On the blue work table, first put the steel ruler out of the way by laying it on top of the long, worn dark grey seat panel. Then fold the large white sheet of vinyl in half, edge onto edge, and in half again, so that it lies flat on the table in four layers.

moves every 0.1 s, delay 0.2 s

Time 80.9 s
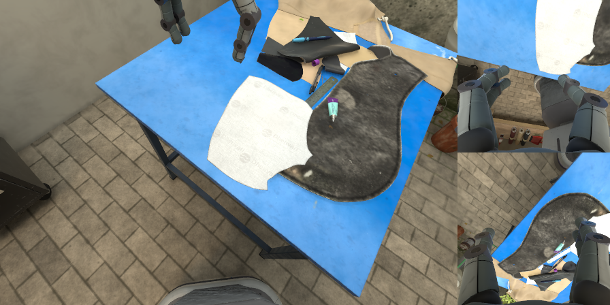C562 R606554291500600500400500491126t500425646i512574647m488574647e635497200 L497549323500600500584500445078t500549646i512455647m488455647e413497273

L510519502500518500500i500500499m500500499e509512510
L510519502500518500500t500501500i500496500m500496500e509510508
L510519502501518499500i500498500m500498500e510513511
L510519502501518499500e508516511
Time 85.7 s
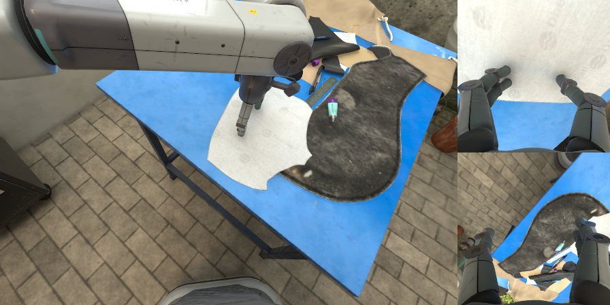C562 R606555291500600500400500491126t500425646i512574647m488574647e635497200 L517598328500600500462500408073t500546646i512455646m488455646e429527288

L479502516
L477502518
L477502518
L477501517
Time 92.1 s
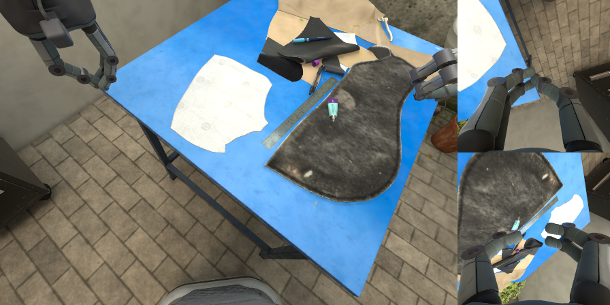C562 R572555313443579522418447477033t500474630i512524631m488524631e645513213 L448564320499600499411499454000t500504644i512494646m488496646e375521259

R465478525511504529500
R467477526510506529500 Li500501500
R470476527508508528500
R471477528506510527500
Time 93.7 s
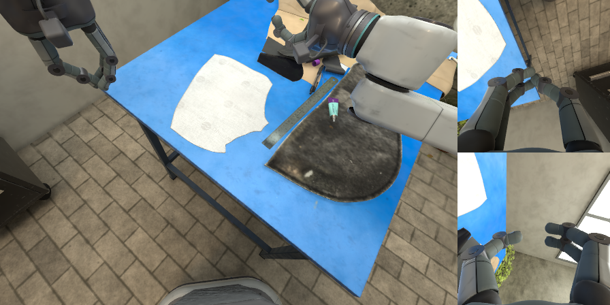C562 R522554356437522575455411489033t500474630i512524631m488524631e637556259 L448564319499600499411499454000t500504644i512494646m488496646e375520258

R501530505498501468500e486496522
R505537506488502474500e485489523
R509536505480505484500e486481521
R512533502476508491500e488477518
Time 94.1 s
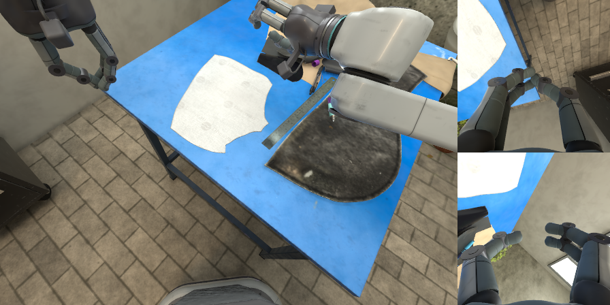C562 R523566358452545575424436490033t500474630i512524631m488524631e632554267 L448564319499600499411499454000t500504644i512494646m488496646e375520259

R514527500476509493500e489476515
R516522497478510494500e489476513 Lm500502500
R517517493479510494500e490476511
R519515490480510493500e490476509
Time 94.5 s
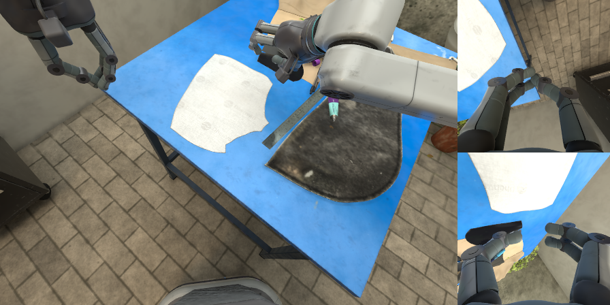C562 R530582359470577556416451523033t500474630i512524631m488524631e628543273 L448564319499600499411499454000t500504644i512494646m488496646e375520258

R518510489481509494500e490476508 L500498499m500502499
R519505488483509494500e491477506
R518504487484508494500e491479505
R517499487485508495500e491478504
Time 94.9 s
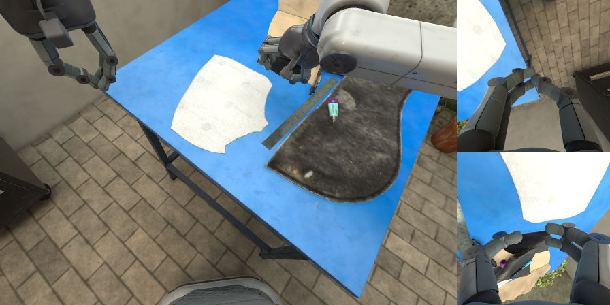C562 R538588354485593535417469547033t500474630i512524631m488524631e625532275 L448564319499600499411499454000t500504644i512494646m488496646e375520258

R516497486487508495500e492481503
R515496486488507495500e492483503
R513493488489506496500e494484501
R512493489490506497500e493486502
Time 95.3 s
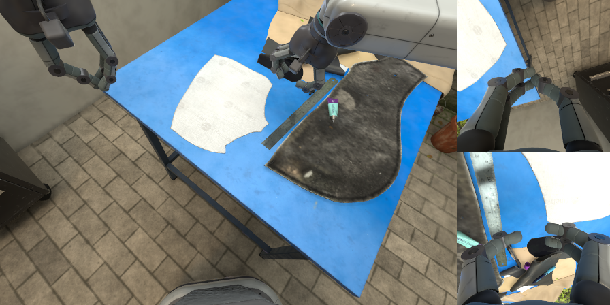C562 R545589348493598518421484560033t500474630i512524631m488524631e623524275 L448564319499600499411499454000t500504644i512494646m488496646e375520258

R510493490492505498500e494488502
R508494491494504498500e494490502
R506494493495503498500e495493501
R504494495496502499500e494494503
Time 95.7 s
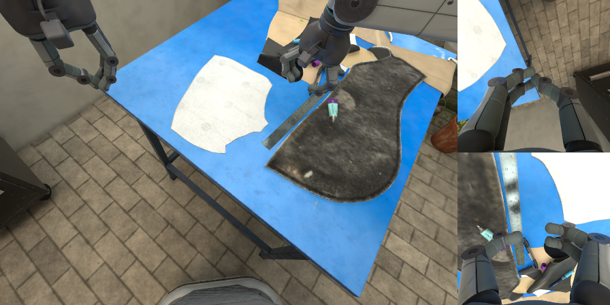C562 R550586344498600505426495567033t500474630i512524631m488524631e622518274 L448564319499600499411499454000t500504644i512494646m488496646e375520258

R503497496498502499500
R502497498499501499500
hold
hold
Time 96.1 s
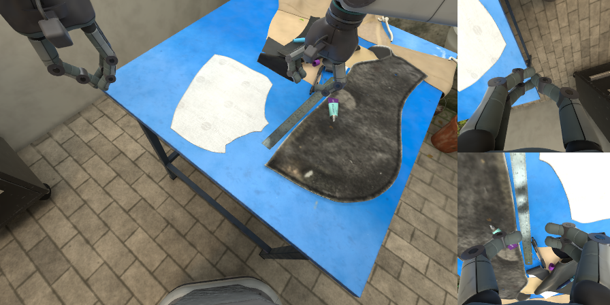C562 R552585342500600500429500570033t500474630i512524631m488524631e621516274 L448564319499600499411499454000t500504644i512494646m488496646e375520258

hold
hold
R499507497
R499517496
R499524496
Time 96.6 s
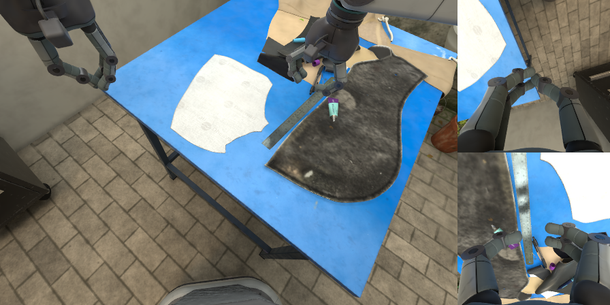C562 R552588341500600500428500570033t500474630i512524631m488524631e621517274 L448564319499600499411499454000t500504644i512494646m488496646e375520258

R499526496e498507505
R500524496
R499517497
R499512497
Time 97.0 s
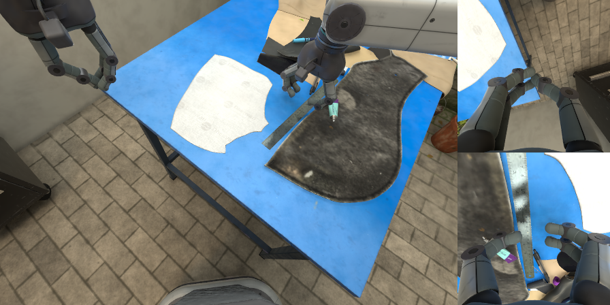C562 R551598340500600500428500570033t500474630i512524631m488524631e621520275 L448564319499600499411499454000t500504644i512494646m488496646e375520258

R500507498
R501503499
R500500499
hold
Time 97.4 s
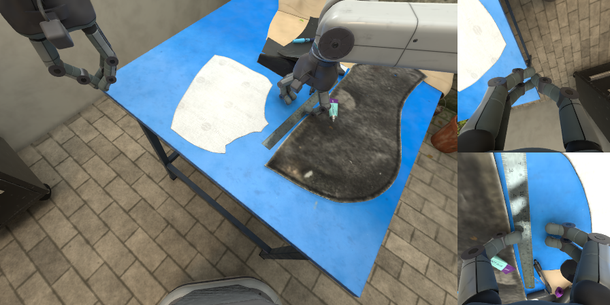C562 R551602340500600500428500570033t500474630i512524631m488524631e622522276 L448564319499600499411499454000t500504644i512494646m488496646e375520258

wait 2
R500500499
R500501499
R500501499
hold
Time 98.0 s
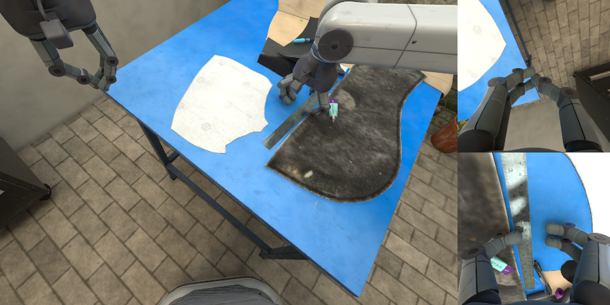C562 R551603340500600500428500570032t500475629i512524631m488524631e622522276 L448564320499600499411499454000t500504644i512494646m488496646e375521259

hold
R502501498i500501500m500501500
R504500496500501501500
R506500494
R507501493t500499501
R506501494
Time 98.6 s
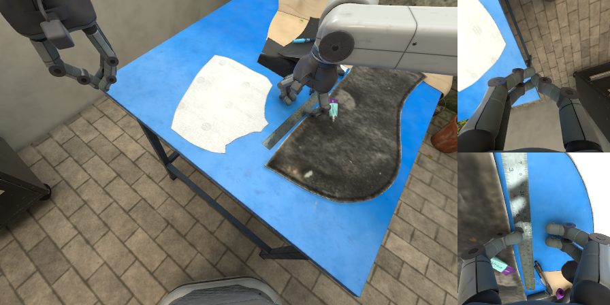C562 R552603339499600500429499570032t500475629i512525630m488525630e623523275 L448564320499600499411499454000t500504644i512494646m488496646e375521259

R506501494
R505501494
Rt500498501
hold
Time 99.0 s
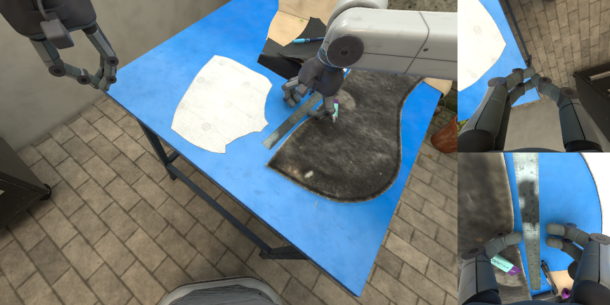C562 R554603337499600500429499570033t500475629i512525630m488525630e625523273 L448564320499600499411499454000t500504644i512494646m488496646e375521259

hold
R501501498t500504500i500495500m500495500
hold
R501502498
Rt500502501i500495501m500496501
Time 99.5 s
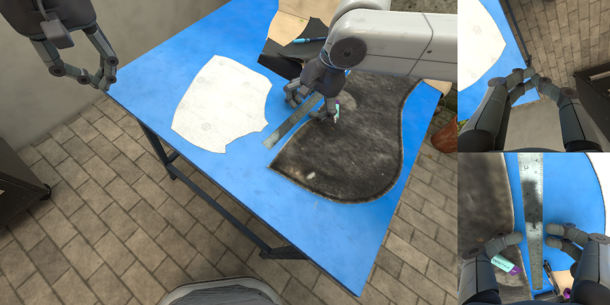C562 R555603337499600500429499570027t500477629i512522630m488522630e626523273 L448564320499600499411499454000t500504644i512494646m488496646e375521259

Rt500502501m500496501
Ri500495501m500496501
Rt500503500i500495500m500495500
Rt500503500i500495500m500495500
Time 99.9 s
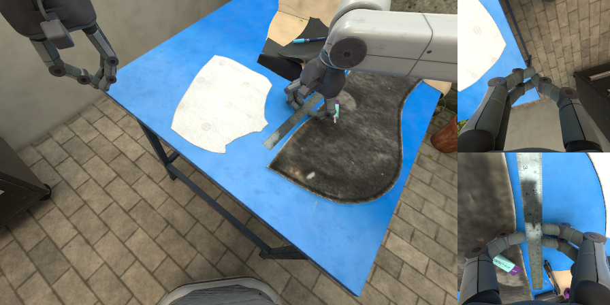C562 R555603337499600500429499570020t500480629i512517631m488517631e626523273 L448564320499600499411499454000t500504644i512494646m488496646e375521259

Rt500499500i500499500m500499500
Rt500503498i500496498m500497498
Rt500507497i500494497m500494497
Rt500509496i500493497m500493497
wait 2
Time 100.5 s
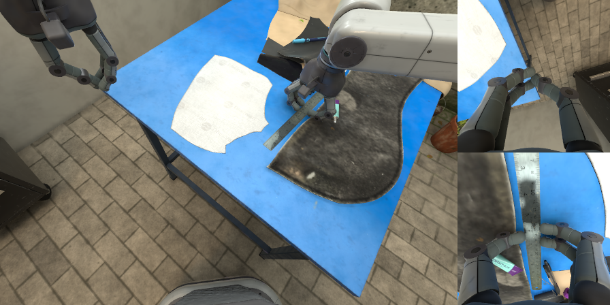C562 R555603337499600500429499570019t500480629i512516631m488516630e626523273 L448564320499600499411499454000t500504644i512494646m488496646e375521259

R501497497
R502492497
R502487497
R503485496
R505482494
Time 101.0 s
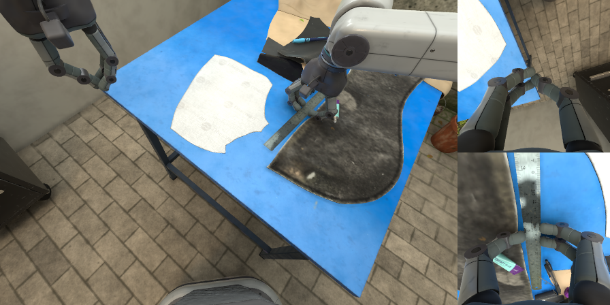C562 R555600336499600500429500570019t500480630i512516631m488516631e626523271 L448564319499600499411499454000t500504644i512494646m488496646e375520258

R508478492
R513478489
R519482486500499499500
R528490483500498499500
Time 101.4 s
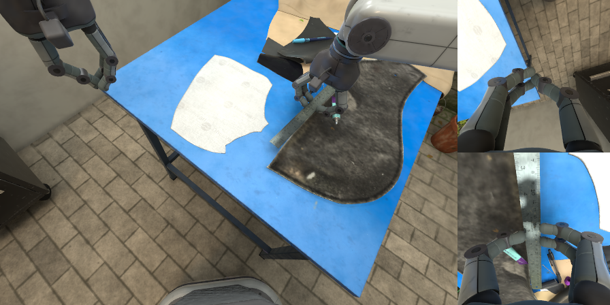C562 R558593334499600500429499570019t500480630i512516631m488516631e630522267 L448564319499600499411499454000t500504644i512494646m488496646e375520258

R533496481500498500500e520511474
R536499480500498500500e519512472
R536500479499498499500e520519472 Lm500501499
R534503480499498499500e517523472
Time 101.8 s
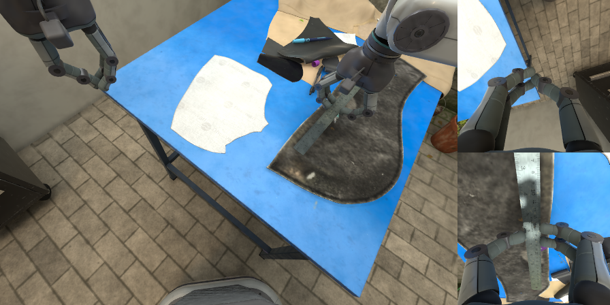C562 R573590325499600501427499568019t500480630i512516631m488516631e640526254 L448564319499600499411499454000t500504644i512494646m488496646e375520258

R531508483500498499500
R519516489
R507523494
R501519498
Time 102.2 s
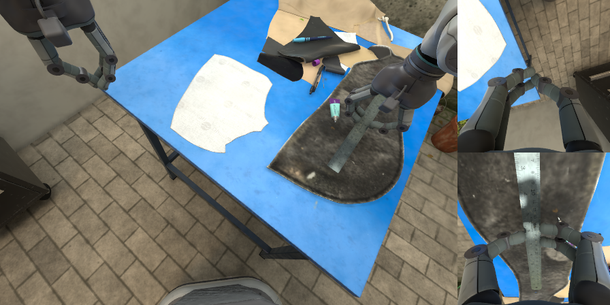C562 R585594318500600500425500566019t500480630i512516631m488516631e646536242 L448563319499600499411499454000t500504644i512494646m488496646e374520259

R499512499
R499505499
hold
hold
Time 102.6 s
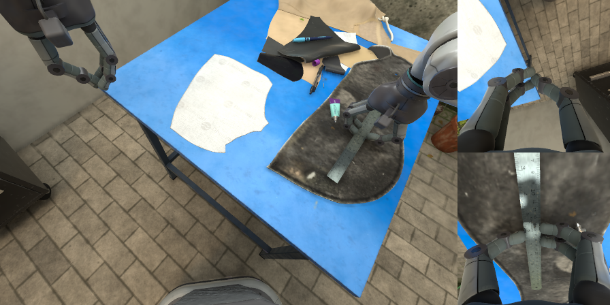C562 R585601318500600500425500566019t500480630i512516631m488516631e646537242 L448563319499600499411499454000t500504644i512494646m488496646e375520258

hold
hold
hold
R499498500
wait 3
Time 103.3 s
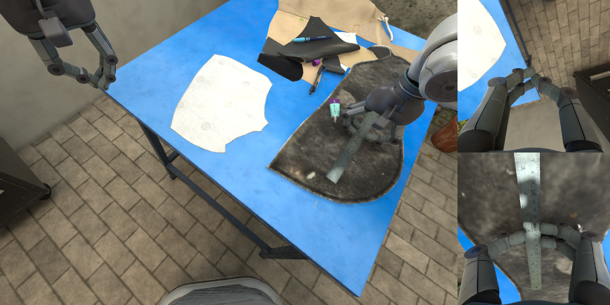C562 R585601318500600500425500566019t500480630i512516631m488516631e646537242 L448563319499600499411499454000t500504644i512494646m488496646e375520259

R500499499t500513493i500489495m500489495
R500500499t500512494i500490495m500490495
Rt500504498i500496498m500497498
Rt500499500i500501500m500501500
Ri500502500m500502500
Rt500497500i500503500m500503500
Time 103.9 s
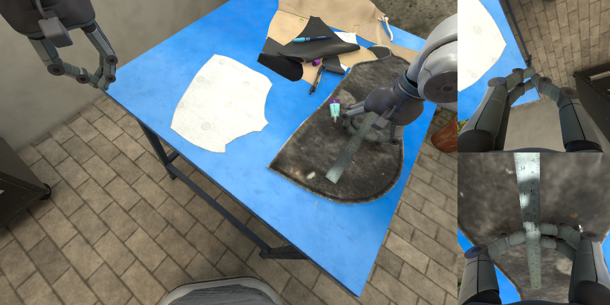C562 R585601318500600500425500566019t500480630i512516631m488516631e646537242 L448563319499600499411499454000t500504644i512494646m488496646e375520259

Rt500495500i500506500m500506500
Rt500493500i500509500m500509500 Lm500502500
Rt500496500i500507500m500507500
hold
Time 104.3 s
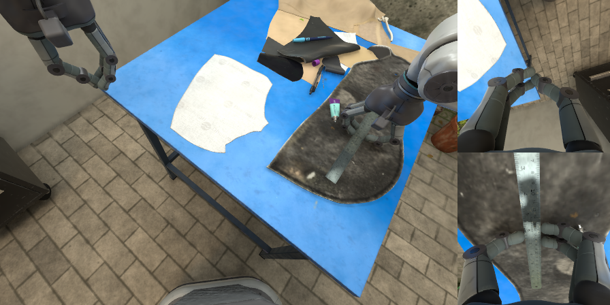C562 R585601318500600500425500566027t500476630i512520631m488520631e646537242 L448563319499600499411499454000t500504644i512494646m488496646e375520259

Lm500502499
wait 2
R499498499
R499493499
R499487499
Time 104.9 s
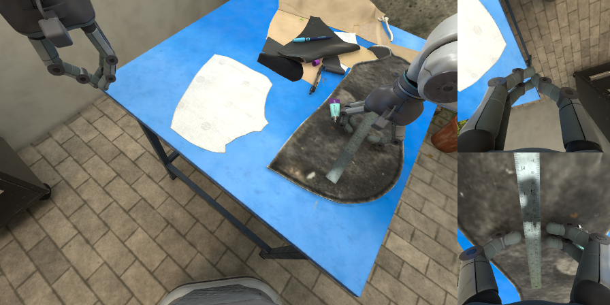C562 R585601318500600500425500566036t500473630i512526631m488526631e646537242 L448563319499600499411499454000t500504644i512494646m488496646e375520259

R500481499
R500477499
R500473499
R500470500
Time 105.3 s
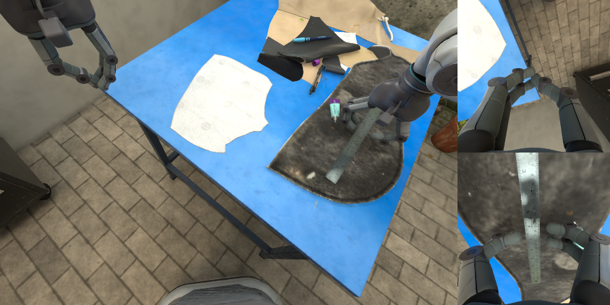C562 R585596318500600500425500566036t500473630i512526631m488526631e646536242 L448563319499600499411499454000t500504644i512494646m488496646e375520259

R499475499
R499482499
R499491499
R500497499
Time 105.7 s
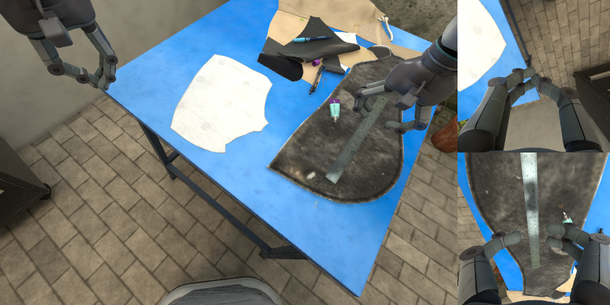C562 R585585318500600500425500566036t500473630i512526631m488526631e646534242 L448563319499600499411499454000t500504644i512494646m488496646e375520259

R500498499
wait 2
Rt500495505i500506505m500506505
Rt500481514i500520514m500520514
Rt500463516i500537516m500537516
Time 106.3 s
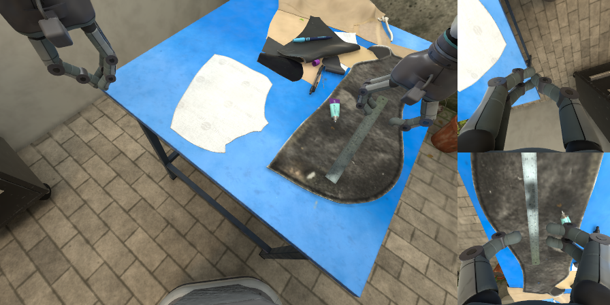C562 R585584318500600500425500566036t500473630i512526631m488526631e646534242 L448563319499600499411499454000t500504644i512494646m488496646e375520259

Rt500464510i500540509m500540509
Rt500472502m500527502
Rt500485499i500513499m500513499
Rt500493499
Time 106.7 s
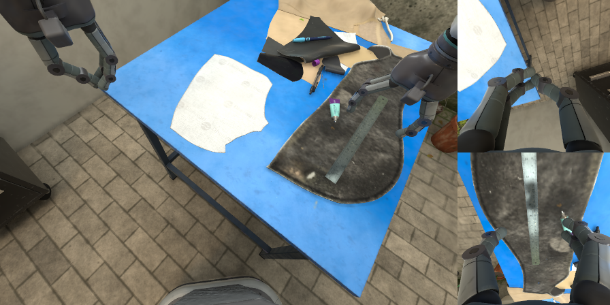C562 R585584318500600500425500566121t500432647i512570647m488570647e646534242 L448563319499600499411499454000t500504644i512494646m488496646e375520259

hold
R498498499t500503500i500497500m500497500
R490498502500499500500t500509500i500491500m500491500 L500497498500503499500
R480498505500498500500t500511500i500488500m500488500e490487519 L500496498501505499500
R472497508500497500500t500510500i500489500m500489500e486481525 L500494497502508499500
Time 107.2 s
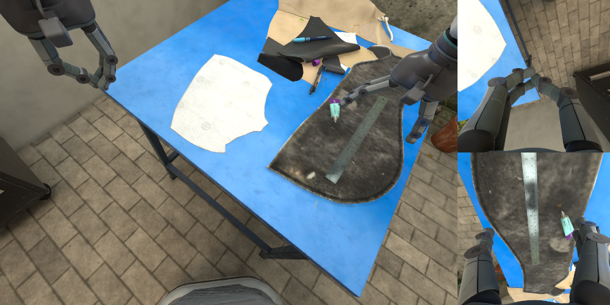C562 R584584319500600500425500566124t500429646i512570647m488570647e645533244 L448563319500600499410499455000t500504644i512494646m488496646e374520259

R468495509500497500500t500508499i500489499m500489499 L501492496503511499500
R467496509500497500500t500507500i500489500m500489500 L502492495503512499500
R467496510500496501500t500506500i500489500m500489500 L502490496502513499500
R467496509500496501500t500506500i500488500m500488500 L502490495502513499500
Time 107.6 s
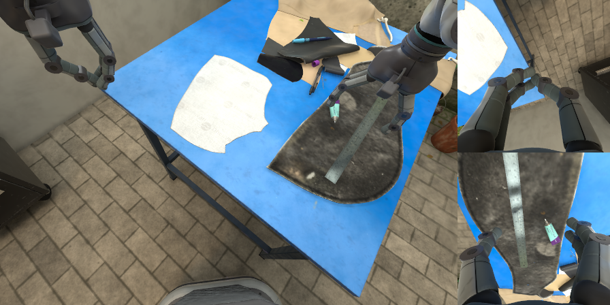C562 R572583322501600500422501563100t500440646i512557647m488557647e639526255 L449561318501600502406502467000t500504644i512494646m488496646e374521257

R467496509501497500500t500507500i500488500m500488500 L502491495503513499500e498498497
R467496510501497500500t500508500i500488500m500488500 L502492495503513499500
R467496510500497501500t500509500i500488500m500488500 L502492495503512499500
R467497509500496501500t500509500i500488500m500488500e474489525 L502494496502512499500
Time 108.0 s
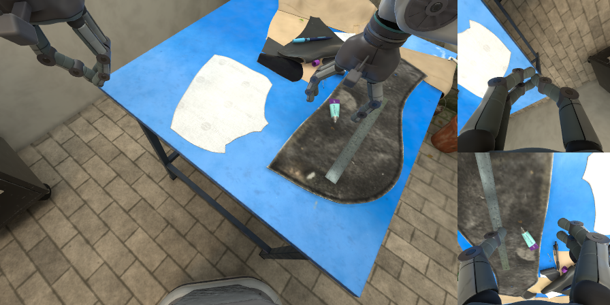C562 R558582327501600500419501559078t500447646i512543647m488543647e631521266 L450558317503600506401504487000t500504644i512494646m488496646e373520256

R467497509500496500500t500509500i500488500m500488500e472489525 L501494496502513499500
R467497509501497500500t500509500i500488500m500488500e472491523 L501494496503513499500
R468498509501497500500t500511500i500495500m500495500 L502495496503513498500
R469500510500497500500t500512500i500494500m500495500 L502497496502512498500
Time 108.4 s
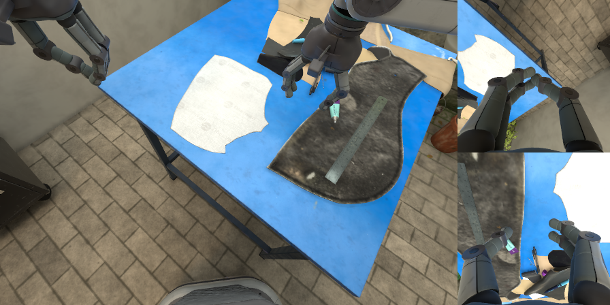C562 R543581332500600499416501554053t500458646i512529647m488529647e620516276 L451556316506599508400505506000t500504644i512494646m488496646e371521254

R467499510500496501500t500513500m500496500 L502498497503512499500
R467499509501496501500t500503499i500497499m500497499 L501500497503513499500
R467500509501497500500t500511496i500490497m500490497e468497518 L501500496502513499500
R467501510500497500500t500505500i500499500m500499500 L501502497502513499500
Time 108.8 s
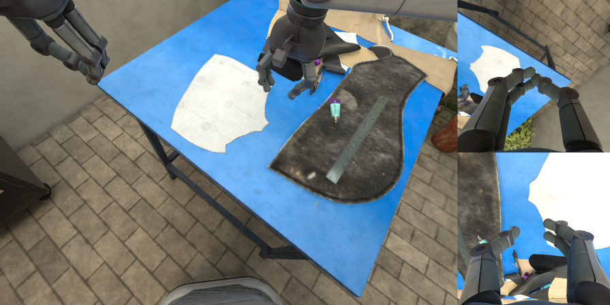C562 R529581337500600500413500550033t500472646i512522647m488522647e608515284 L452555314510599511404507525000t500504644i512494646m488496646e370522253

R468501510500496501500t500508498i500496499m500496499 L502503497503513499500e498503498
R469502509500496501500t500498501i500504501m500504501 L502505497503512499500
R469501509501497500500t500499501m500503501 L501505497503512499500
R468503509501497500500 L501506498503513499500
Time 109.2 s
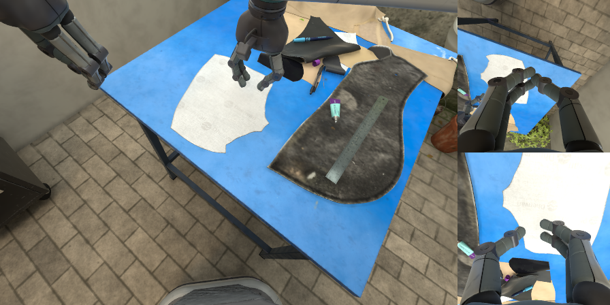C562 R515583342500600499411500545021t500479644i512518646m488518645e595515290 L452556313514598512411507545000t500504644i512494646m488496646e368524251

R468503509500497501500e465505511 L501507498502513499500
R468502510500497501500 L501507498502513499500
R468502510501496500500 L501507498503512499500
R468503509501496500500 L501507498503512499500
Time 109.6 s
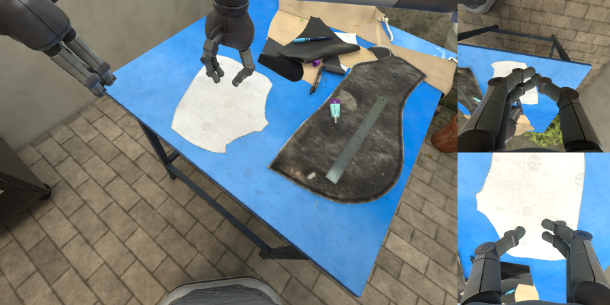C562 R500585346500600499409500541026t500477645i512521646m488521647e580516295 L453560313518598513421506561000t500504644i512494646m488496646e366527250

R469503509500497500500 L502506498502511499500
R474502508500497501500e467507503 L502504498502509499500
R481501505501498501500e475504501 L501502498502506499500
R491498502e485504501
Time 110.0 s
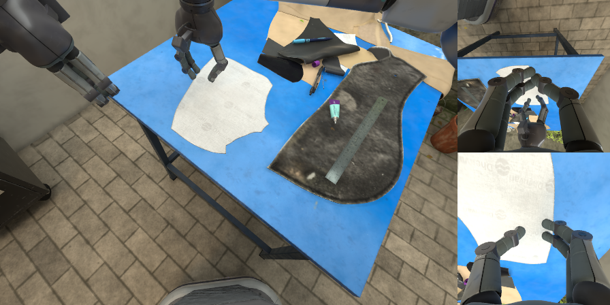C562 R486587351500600499407501536026t500478645i512521646m488521647e566520298 L453564313522597513433505574000t500504644i512494646m488496646e365530248

Re493506502
hold
hold
Lm500501499
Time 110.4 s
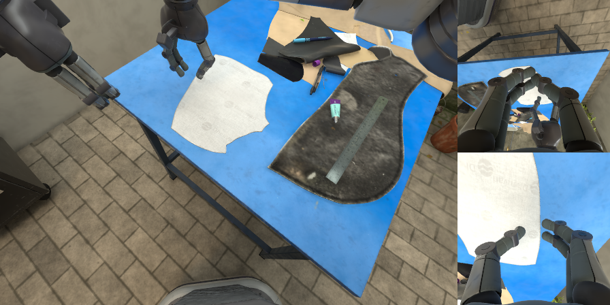C562 R482586352500600500406500534026t500478645i512521646m488521647e563520298 L453564312523596513436505577000t500504644i512494646m488496646e365530248

hold
L502499499
R502498499
hold
hold
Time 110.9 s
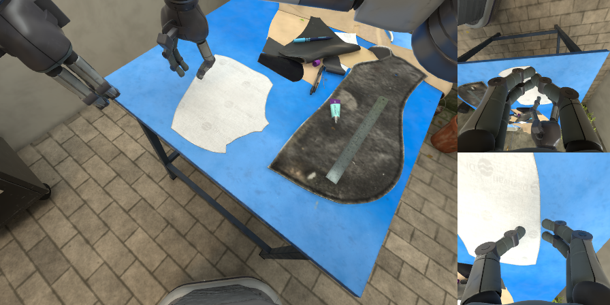C562 R483586352500600500406500535026t500478645i512521646m488521647e563520298 L453564312523596513436505577000t500504644i512494646m488496646e365530248

hold
R502508498
R502518498
R502521498500499500500
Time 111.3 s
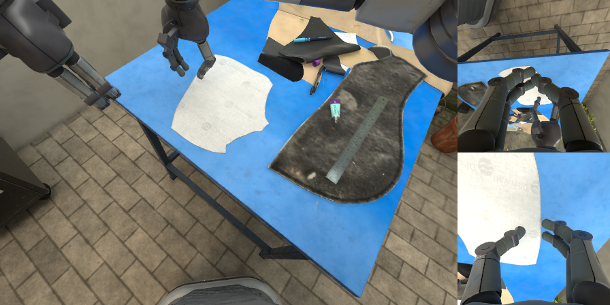C562 R483589352500600500406500535026t500478645i512521646m488521647e564521298 L453564312523596513436505577000t500504644i512494646m488496646e365530248

R502519498e496511503
R502515498e495507502
R501510499500500500500
R501505499
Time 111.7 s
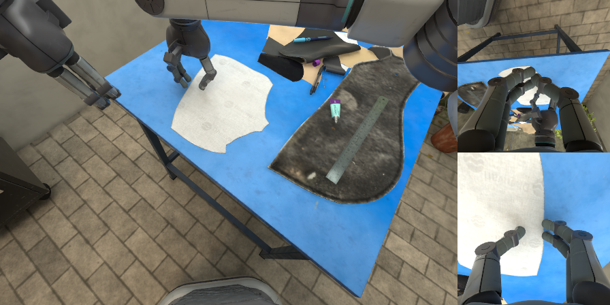C562 R483597352500600500406500534026t500478645i512521646m488521647e564524299 L453564312523596513436505577000t500504644i512494646m488496646e365530248

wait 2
Rt500503500i500498500m500498500
R501501499t500505500i500496500m500495500
hold
R501502498t500505500i500496500m500495500 Lm500502500
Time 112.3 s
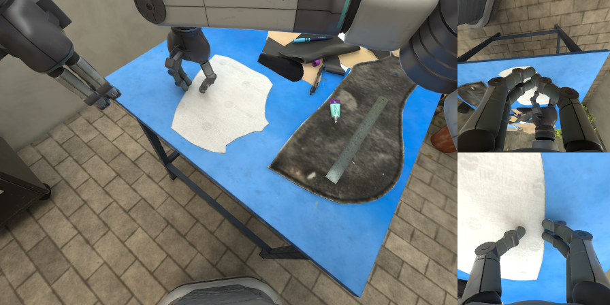C562 R483598352500600500406500534023t500479646i512519646m488519646e563524299 L453564312523596513436505577000t500504644i512494646m488496646e365531248

Rt500505500i500496500m500495500 L501498499
Rt500505500i500496500m500495500
R500502499t500506500i500496500m500495500 Lm500502499
Ri500496500m500495500
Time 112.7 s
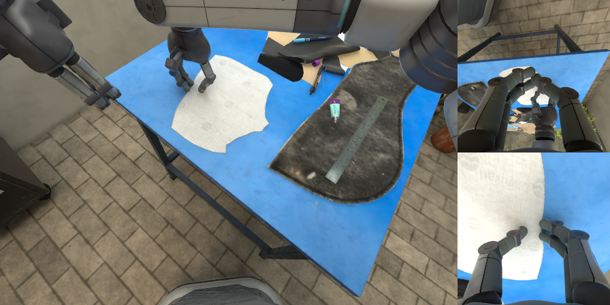C562 R483598352501600500406501534015t500482646i512515646m488514647e563524299 L453564312523596513436505577000t500504644i512494646m488496647e365531248

R500502499t500507499i500495500m500495500
Rt500507499i500495500m500494500
R500501499t500507499i500495500m500494500
Rt500507499i500495500m500494499
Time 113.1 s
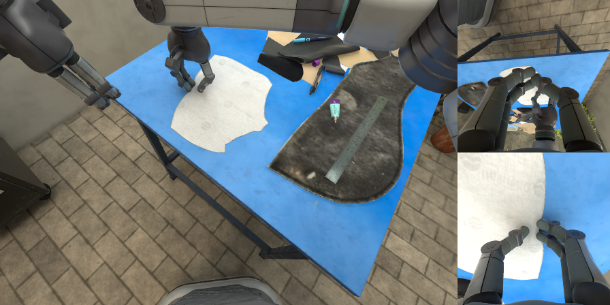C562 R483598352501600500406501534008t500485646i512511646m488510647e563525299 L453564312523596513436505577000t500504644i512494646m488496646e365531248

Rt500505499i500495500m500494500
Rt500502499i500494500m500494500
R501502498i500494500
Ri500493499m500499499
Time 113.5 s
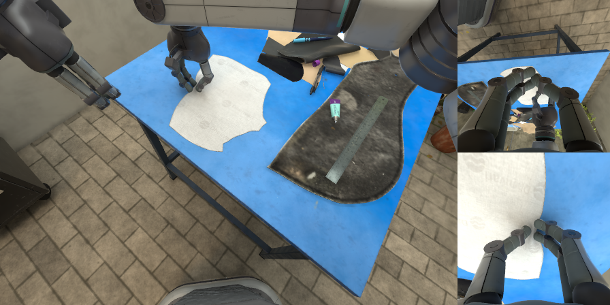C562 R483598352500600500406500534002t500486647i512507647m488504647e563524299 L453564312523596513436505577000t500504644i512494646m488496646e365531248

R502502498t500507497i500497498m500497498
Rt500510496i500495497m500494497
Rt500512495i500495497m500492497
Rt500511496
